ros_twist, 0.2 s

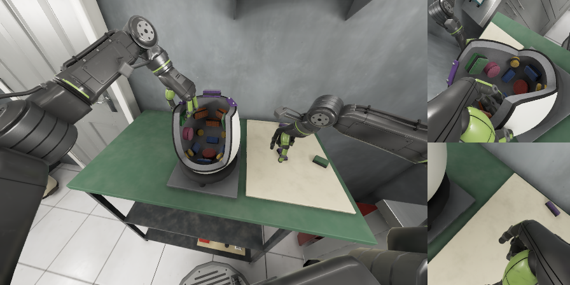R 411 -348 100, -20 22 -96, 93 -27 -25, 51, tips 15 1 124, 15 92 126, 6 44 74, -10 40 66, -22 39 59. L 546 -23 245, 25 7 -97, 47 86 18, 26, tips 16 -21 124, 29 -63 124, 4 -62 124, -10 -43 56, -22 -42 51. Base. Camera 103 -23 501, 71 -18 -68, -24 -97 0

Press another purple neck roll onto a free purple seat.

right_twist: {linear: {x: 0.105, y: -0.204, z: -0.072}, angular: {x: -0.44, y: -0.48, z: 0.32}}
right_gripper: {position: 0.051}
right_thumb: {thumb_x: 0.000, thumb_y: 0.000, thumb_z: 0.000}
right_index: {index_x: 0.000, index_y: 0.000, index_z: 0.000}
right_middle: {middle_x: 0.000, middle_y: 0.000, middle_z: 0.000}
right_ring: {ring_x: 0.000, ring_y: 0.000, ring_z: 0.000}
right_little: {little_x: 0.000, little_y: 0.000, little_z: 0.000}
left_twist: {linear: {x: 0.000, y: 0.000, z: 0.000}, angular: {x: 0.00, y: 0.00, z: 0.00}}
left_gripper: {position: 0.012}
left_thumb: {thumb_x: 0.000, thumb_y: 0.000, thumb_z: 0.000}
left_index: {index_x: 0.000, index_y: 0.000, index_z: 0.000}
left_middle: {middle_x: 0.000, middle_y: 0.000, middle_z: 0.000}
left_ring: {ring_x: 0.000, ring_y: 0.000, ring_z: 0.000}
left_little: {little_x: 0.000, little_y: 0.000, little_z: 0.000}
cmd_vel: {linear: {x: 0.000, y: 0.000}, angular: {z: 0.00}}
